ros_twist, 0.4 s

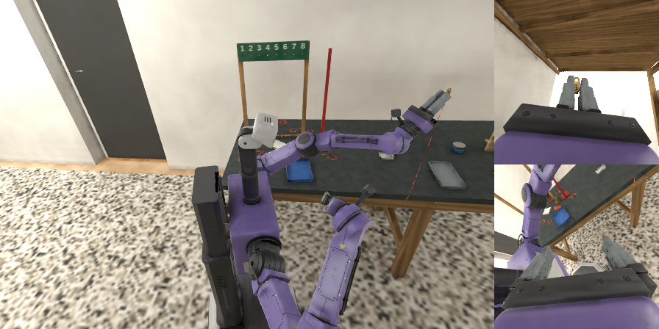R 326 -159 333, 23 82 -53, 81 -46 -35, 94. L 714 49 568, 66 10 74, 14 -99 0, 13. Base. Camera 27 -768 981, 2 80 -59, 99 -8 -8

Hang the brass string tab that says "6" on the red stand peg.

right_twist: {linear: {x: -0.001, y: -0.001, z: 0.001}, angular: {x: 0.00, y: 0.00, z: 0.00}}
right_gripper: {position: 0.094}
left_twist: {linear: {x: 0.000, y: -0.004, z: -0.001}, angular: {x: 0.00, y: 0.00, z: 0.00}}
left_gripper: {position: 0.000}
cmd_vel: {linear: {x: 0.050, y: 0.001}, angular: {z: 0.080}}
